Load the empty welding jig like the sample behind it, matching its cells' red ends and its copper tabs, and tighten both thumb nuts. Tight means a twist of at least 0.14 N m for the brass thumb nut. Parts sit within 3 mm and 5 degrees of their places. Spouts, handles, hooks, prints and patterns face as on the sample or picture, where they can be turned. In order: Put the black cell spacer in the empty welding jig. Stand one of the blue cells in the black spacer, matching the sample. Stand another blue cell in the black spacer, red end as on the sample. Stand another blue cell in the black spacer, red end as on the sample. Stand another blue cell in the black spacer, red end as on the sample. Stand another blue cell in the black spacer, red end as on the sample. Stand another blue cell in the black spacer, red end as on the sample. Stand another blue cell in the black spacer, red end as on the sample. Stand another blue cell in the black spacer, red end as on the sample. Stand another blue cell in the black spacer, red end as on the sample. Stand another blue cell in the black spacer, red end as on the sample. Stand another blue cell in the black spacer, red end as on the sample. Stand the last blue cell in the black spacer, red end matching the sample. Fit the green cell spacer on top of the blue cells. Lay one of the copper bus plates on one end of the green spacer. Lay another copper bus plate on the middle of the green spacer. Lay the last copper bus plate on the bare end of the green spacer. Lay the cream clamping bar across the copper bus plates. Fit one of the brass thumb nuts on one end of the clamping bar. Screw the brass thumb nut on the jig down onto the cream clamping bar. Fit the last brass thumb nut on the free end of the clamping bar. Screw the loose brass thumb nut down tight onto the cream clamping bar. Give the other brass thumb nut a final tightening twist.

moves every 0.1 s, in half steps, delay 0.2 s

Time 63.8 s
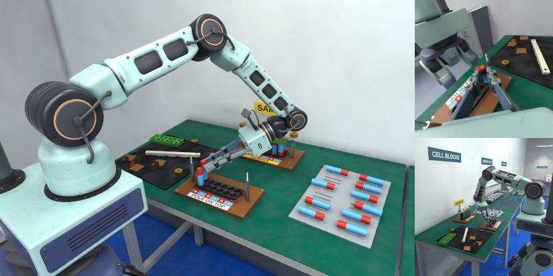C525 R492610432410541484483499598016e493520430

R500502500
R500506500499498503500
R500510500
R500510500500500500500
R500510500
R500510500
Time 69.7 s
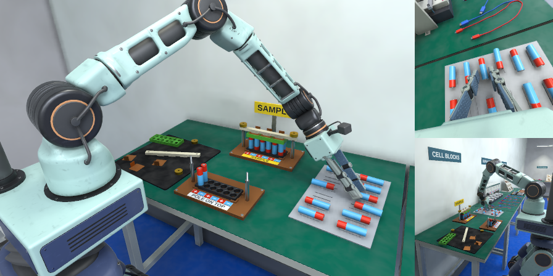C525 R591622408551577461439500421029e494506423

hold
hold
hold
hold
hold
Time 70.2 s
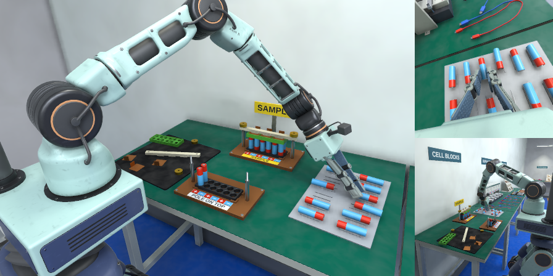C525 R591622408551577461439500421017e494506423

hold
R498490501501500502500
R498480501503498505500
R496470508509496513500
R487466516517494522500
R468462524524492532500
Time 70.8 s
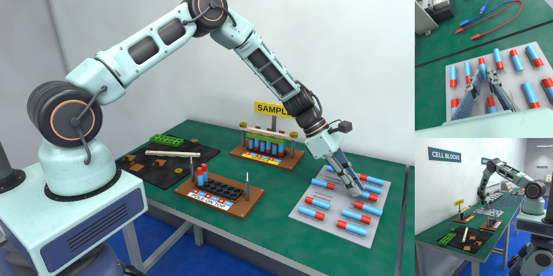C525 R590619409549579463440500420016e495502418

R448460530529490540500
R430462532531488547500
R417466531531488547500
R408472528527490544500
R400476524525490544500
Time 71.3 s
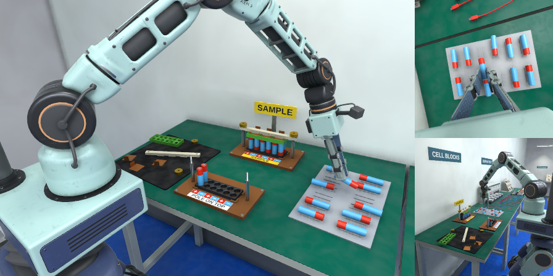C525 R580610415525596484446500416016e498490396

R395480520523490542500
R390484516522490540500
R386486514521490542500
R384490510518490541500
R385494507517490539500
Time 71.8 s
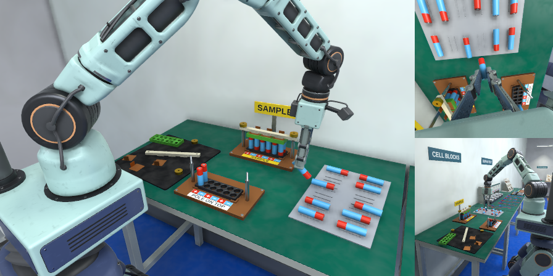C525 R553603421488599507454501411016e498485379

R382496504517492539500
R381500502517492539500
R382506500516492538500
R384510499514492539500
R388514498513492537500
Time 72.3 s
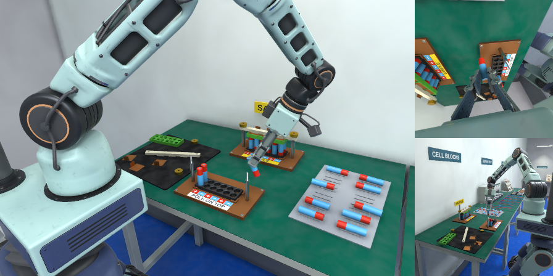C525 R518601423450584521463501407016e499486367

R408522496511492531500
R436526497507494522500
R463522498504496514500
R483516499
R494510499
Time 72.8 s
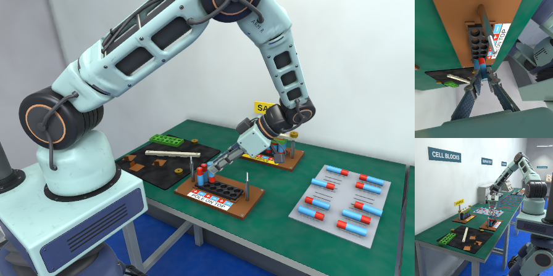C525 R495605422429566524468501405016e504493363

hold
R500500500498500501500
hold
hold
hold
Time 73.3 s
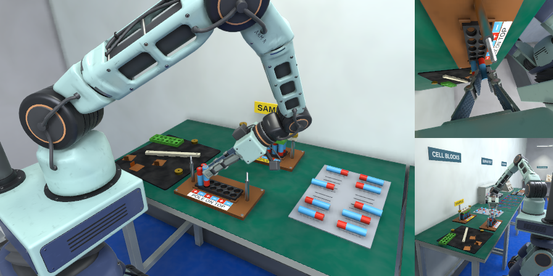C525 R493608422427564524469501405016e506496363

R501504502
R499506503
R499508503
R500510500500502500500
R502512499
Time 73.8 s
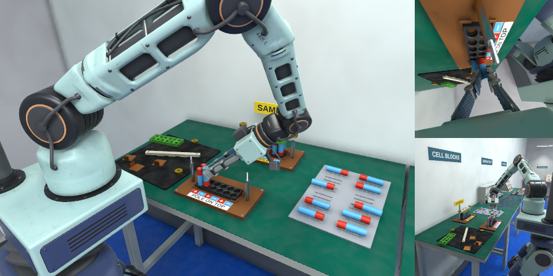C525 R493609422427564524469500405016e506496363

R500512500
hold
R500502500
hold
hold
R500502500500500500510
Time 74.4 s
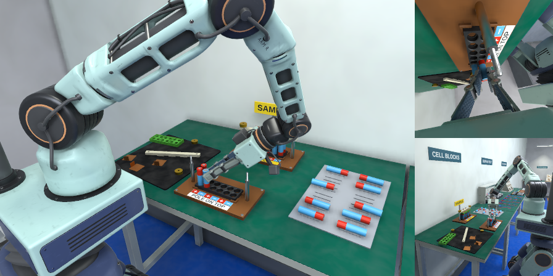C525 R493611422427564525468500405016e507498363

R500502500500500500506
hold
hold
R502494499
R506486498
R516476499498500497500e487478506
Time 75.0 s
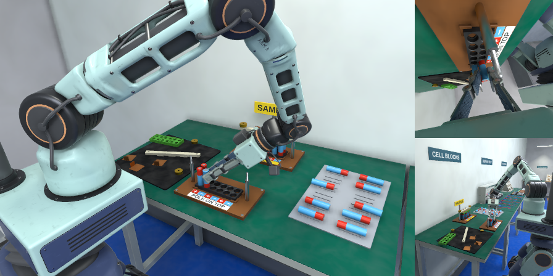C525 R493611422427564525468500405023e507499363

R531462499497502492500e479464509
R552458502494504484506
R580466509490508471500
R600478517485510464500
R609488519483512461500
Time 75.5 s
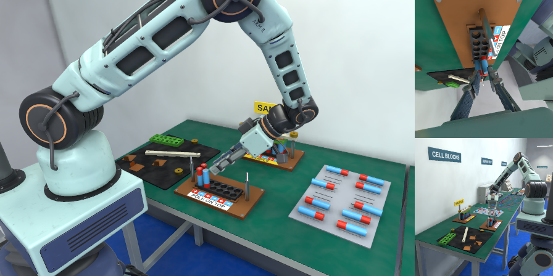C525 R500604422432569524467500406025e503491365

R610498520483512461500
R611504522483512461500
R608510524482512462500
R610514525480512460500
R609516523480510460500
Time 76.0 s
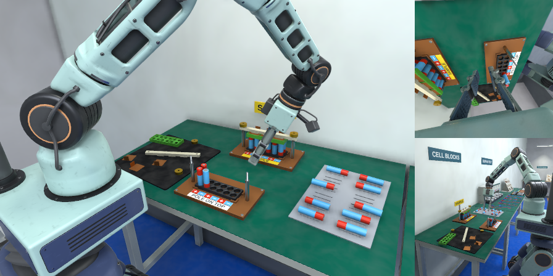C525 R529601427463591518457500410029e498484374

R609518523479510461500
R608522524477512462500
R608524524476512461500
R608528524476512461500
R605530524474512462500
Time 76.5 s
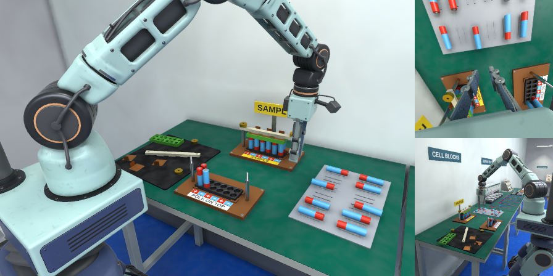C525 R559605434498600501448500415029e498489392

R594532521477510465500
R573532519480506470500
R547530512487504480500
R522526504492504488500
R506518498
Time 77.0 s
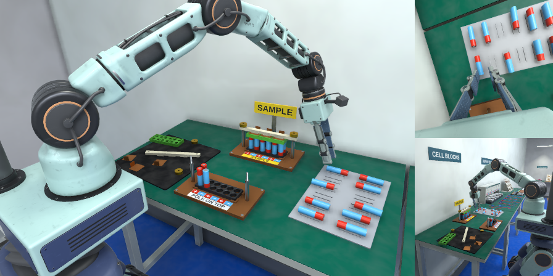C525 R586613440529593478439500421029e500509415

hold
R500504500
R500502500
hold
hold
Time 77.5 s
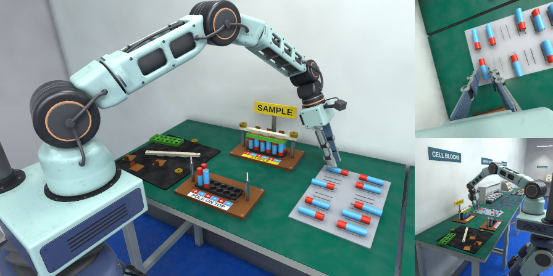C525 R588617441532592475438500422029e500511417

R500510500
R500520500500498500500
R500520500
R500516500
R500512500
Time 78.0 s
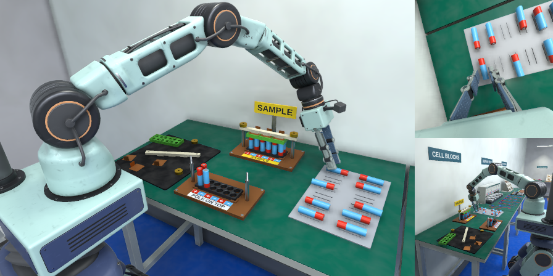C525 R588619441532592476439500421029e500512417

R500508500
hold
R500500500500500500471
hold
hold
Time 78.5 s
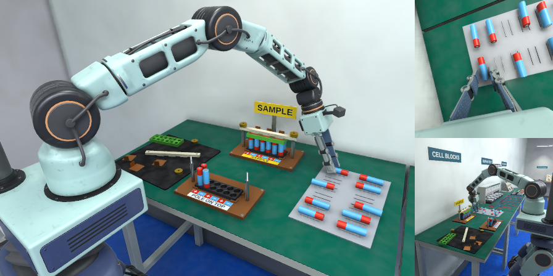C525 R588621441532592476439500421029e501513417

hold
hold
hold
hold
hold
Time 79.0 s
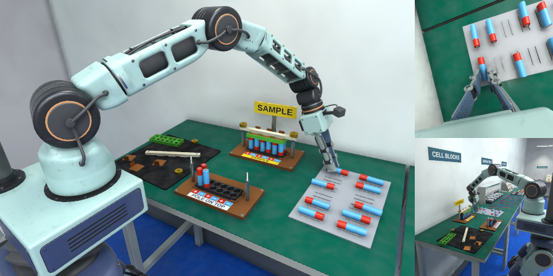C525 R588621441532592476439500421017e501513417

R497490499501498502500
R493480497503496505500
R481472493509492513500
R463470491516488523500
R436466487522482533500
R412466484525476541500
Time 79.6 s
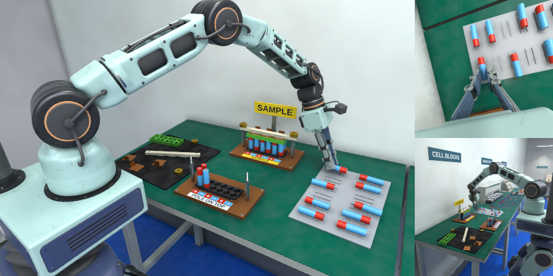C525 R586618440528594480441500419016e501509414

R398466481523472545500
R395470484522472548500
R393476487521474549500
R392478486518474548500
R389480485513474549500
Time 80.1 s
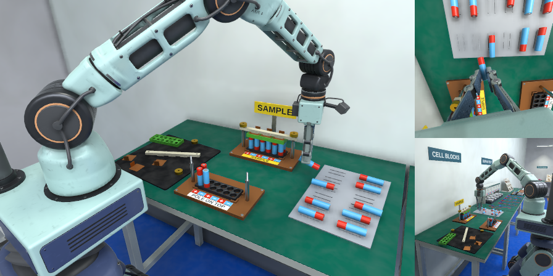C525 R563609436495600503461500408016e503495391

R387484486512474550500
R388488488510474551500
R388490488507474553500
R391494489504474553500
R392500490502472554500
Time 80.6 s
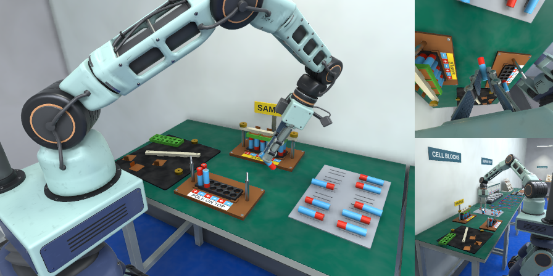C525 R533603432452587508484501401016e507498381

R396508492500472553500
R403514495497474550500
R426522497496478541500
R447526497497484531500
R470526498498492518500
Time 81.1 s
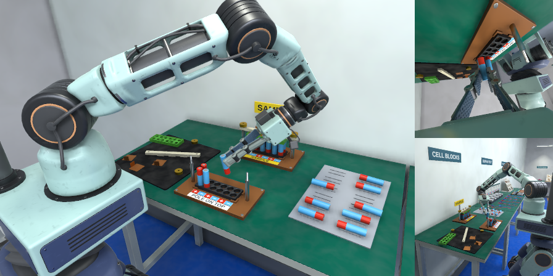C525 R505604430416554492509501400016e513514385

R484520498498496508500
hold
hold
R500500500501500497500
hold
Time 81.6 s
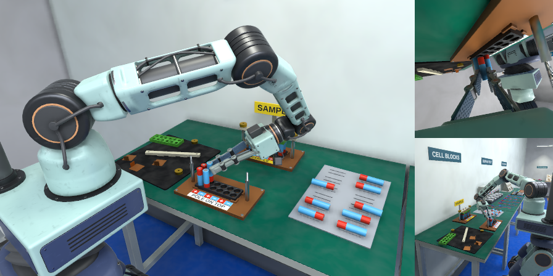C525 R497609429410540484518501402016e515525389

hold
hold
R500504500
R501508502
R501510502
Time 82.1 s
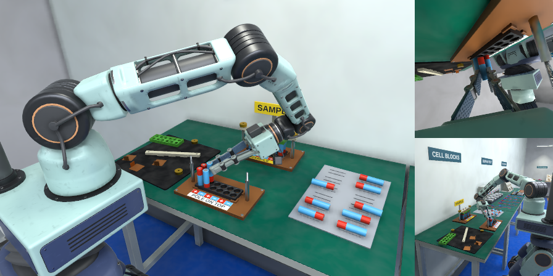C525 R497609429410541484518501402016e515524389

R500510500
R502512499
R502512499
R500508500
hold
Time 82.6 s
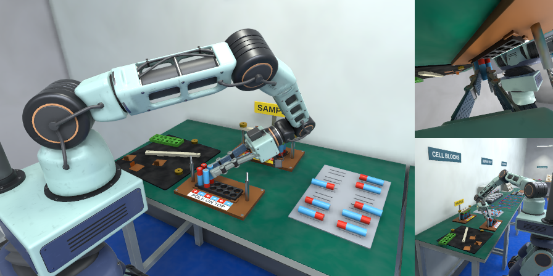C525 R497612429410541484518501402016e515527390

hold
R500500500
hold
hold
hold
R500500500500500500510
R500502500500500500506
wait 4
